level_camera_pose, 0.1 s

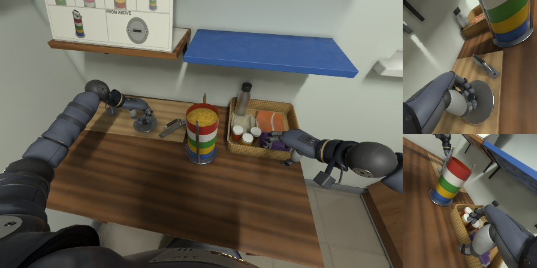R 247 449 270, -14 97 20, -54 -24 80, 59, tips 15 10 125, 24 84 126, 7 84 126, -10 40 66, -21 39 60. L -266 535 497, 0 100 -1, -86 0 -51, 15, tips 15 -32 124, 22 -63 126, 4 -63 125, -13 -57 122, -27 -59 109. Base. Head 8 52. Camera 596, 0 79 62, 100 0 0
R562612318486597520446476580059t500500500i500500500m500500500r500500500l500500500 L434634374500600499414500449015t500500500i500500500m500500500r500500500l500500500 B500500500 E500500

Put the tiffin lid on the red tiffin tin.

Rl500500499 L434632373500600499413499451001t501482494i499511497m501505498 E501500
